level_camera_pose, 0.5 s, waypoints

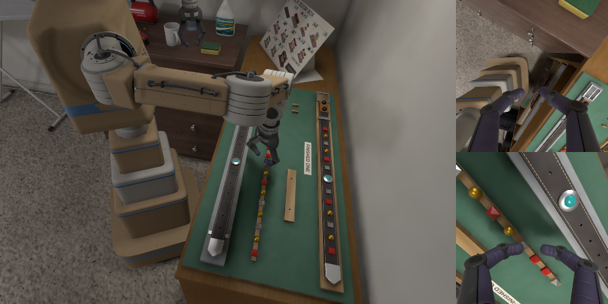R 150 707 577, 0 100 0, -62 0 78, 24, tips 0 -21 130, 0 20 131. L -126 544 1061, 0 100 0, 95 0 31, 25, tips 0 21 146, 0 -20 147. Base. Camera 757, 3 76 65, 100 -4 0
R538677394500600500438500578024t500500500i500500500 L468636515500600500595500531025t500500500i500500500 B500500500

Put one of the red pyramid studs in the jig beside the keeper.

R547676412500600499403500524025 B500500501
